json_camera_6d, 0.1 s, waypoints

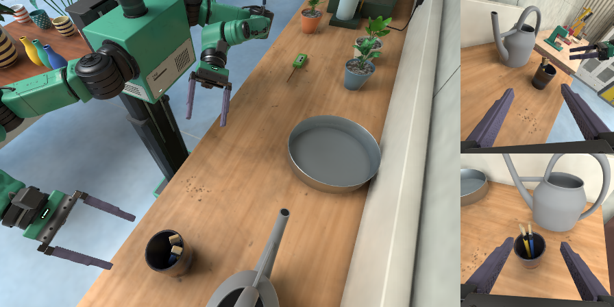R -219 167 453, 79 48 38, -26 82 -50, 79. L -60 -90 591, -10 98 -18, -91 -16 -39, 80. Camera 1584, -8 -57 -82
{"right": {"position": [-0.219, 0.167, 0.453], "rotation": [0.550, -0.298, -0.780, -0.264, 0.825, -0.501], "gripper": 0.079}, "left": {"position": [-0.060, -0.090, 0.591], "rotation": [0.406, -0.123, -0.905, -0.909, -0.160, -0.386], "gripper": 0.080}}

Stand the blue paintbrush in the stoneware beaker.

{"right": {"position": [-0.221, 0.165, 0.450], "rotation": [0.550, -0.294, -0.781, -0.261, 0.828, -0.496], "gripper": 0.080}, "left": {"position": [-0.060, -0.089, 0.590], "rotation": [0.409, -0.117, -0.905, -0.907, -0.159, -0.389], "gripper": 0.080}}
